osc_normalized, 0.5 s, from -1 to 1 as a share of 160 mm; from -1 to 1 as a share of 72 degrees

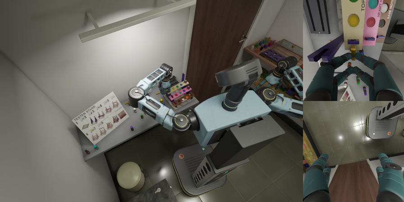R 193 -452 215, 0 0 -100, 2 100 0, 112, tips 19 -66 131, 19 66 131, -19 66 131, -19 -66 131. L 467 181 142, -2 9 -100, -98 -22 0, 4, tips 19 10 130, 19 -10 130, -19 -6 129, -19 5 129. Base. Camera -241 421 1061, 58 -11 -81, -29 -95 -8

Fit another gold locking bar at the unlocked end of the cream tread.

[0.000, 0.000, 0.000, 0.000, 0.000, 0.000, -1.00, 0.000, 0.000, 0.000, 0.000, 0.000, 0.000, 0.000, 0.000, 0.000, 0.000, 0.000, 0.000, 0.012, -0.052, -0.008, 0.000, 0.000, 0.000, 1.00, 0.000, 0.000, 0.000, 0.000, 0.000, 0.000, 0.000, 0.000, 0.000, 0.000, 0.000, 0.000, 0.000, 0.000, 0.000]
